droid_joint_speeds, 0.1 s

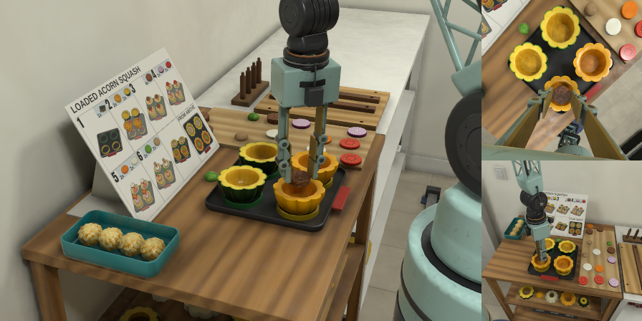R joints 66 34 141 -3 4 15, 227 -453 108, 0 -2 -100, -98 -21 0, 48. Torso joints 228. Base. Camera 424 618 713, -6 -88 -48, -100 7 0

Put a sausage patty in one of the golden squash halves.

[-0.03, 0.11, 0.02, -0.01, -0.14, 0.04, 0.74, 0.000, 0.000, 0.000, 0.00]
